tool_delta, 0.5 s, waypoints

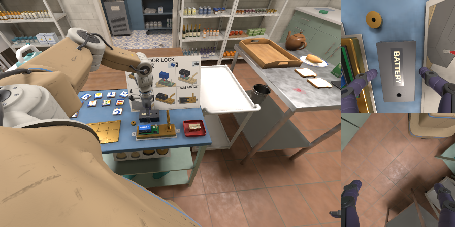R 568 532 6, 0 100 0, -74 0 67, 126, tips 0 -74 146, 0 74 147. L -120 586 521, 0 100 0, -7 0 100, 75, tips 0 46 146, 0 -46 146. Base. Head 42 48. Camera 1479, 0 74 67, 100 0 0

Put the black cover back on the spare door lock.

R500500500 L500500504500500500487t500491500i500509500 B500500500
